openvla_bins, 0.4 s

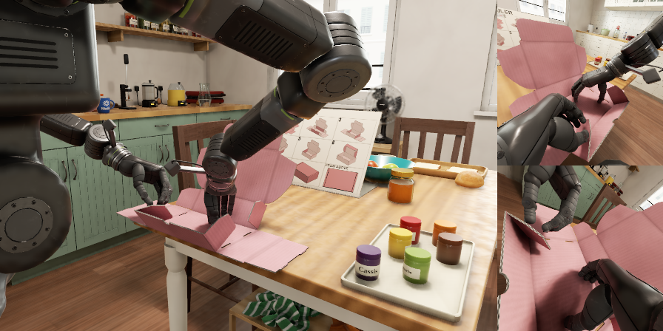R -83 146 868, 0 97 24, -14 -23 96, 77, tips 14 0 124, 21 92 125, 4 91 125, -12 93 122, -27 94 107. L -225 85 869, 30 84 -46, -90 9 -42, 11, tips 15 -34 124, 21 -60 125, 4 -60 125, -12 -61 122, -28 -63 109. Base. Camera 353, 1 -97 -22

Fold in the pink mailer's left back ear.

128 128 128 128 128 128 162 129 128 129 128 128 128 128 129 128 128 128 128 128 128 128 108 97 147 128 102 123 31 128 128 128 128 128 128 128 128 128 128 128 128 128 128 128 128 128 128
